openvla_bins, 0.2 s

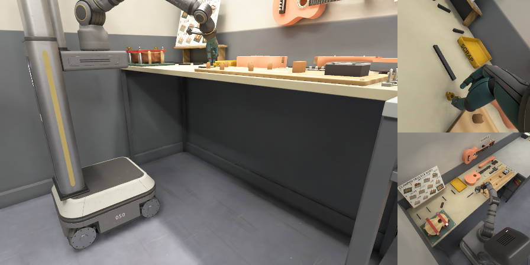R 64 -343 1110, 1 95 32, 53 -28 80, 15, tips 13 20 104, 13 58 105, 5 37 62. Base. Camera 877, -1 -95 -32

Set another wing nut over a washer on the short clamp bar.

128 139 131 128 129 128 47 128 128 128 128 128 128 128 128 128 128 128 128
